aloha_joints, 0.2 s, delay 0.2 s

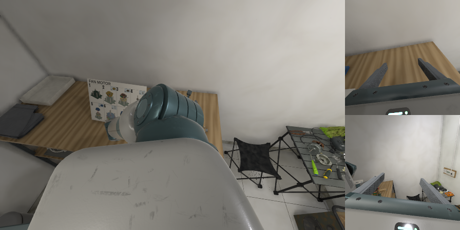R joints 21 38 36 125 -60 88 -4, 442 -311 1435, 35 93 -7, 89 -36 -27, 128. L joints -40 27 34 119 -12 -67 -109, 245 748 979, 25 80 -55, 95 -30 0, 110. Torso joints 924. Base. Head 83 50. Camera 61 76 1645, 8 64 -77, 99 -12 0
[-0.690, 0.474, 0.585, 2.076, -0.209, -1.171, -1.906, 0.86, 0.371, 0.671, 0.620, 2.180, -1.053, 1.529, -0.071, 1.00, 0.924, 0.000, 0.000, 0.000, 1.451, 0.873]

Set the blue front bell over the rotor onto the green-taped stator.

[-0.575, 0.454, 0.791, 1.874, -0.265, -1.441, -1.789, 0.86, 0.373, 0.672, 0.619, 2.180, -1.052, 1.528, -0.069, 1.00, 0.923, 0.000, 0.000, 0.000, 1.451, 0.873]
